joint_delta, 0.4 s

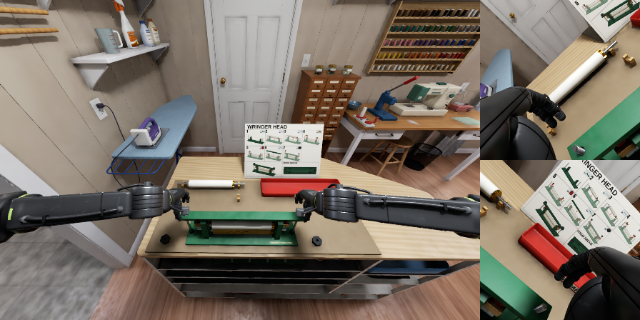R joints 94 64 -114 133 38 -65 84, 448 -209 185, 0 0 -100, 100 0 0, 57, tips 12 4 104, 20 74 106, 5 74 105, -8 34 55, -18 32 50. L joints 91 63 -110 133 39 -67 84, 449 201 185, 0 0 -100, -100 0 0, 58, tips 13 -4 104, 20 -74 105, 5 -74 105, -8 -34 56, -18 -33 49. Torso joints 809. Base. Camera 138 1 669, 76 1 -65, 1 -100 0

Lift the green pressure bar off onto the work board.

R468489491481462516518488t501507500i500495500m500494500r500500500l499500499 L489488467484461521526486t500493500i500508500m500507500r500500500l500501501 T498 B500500500
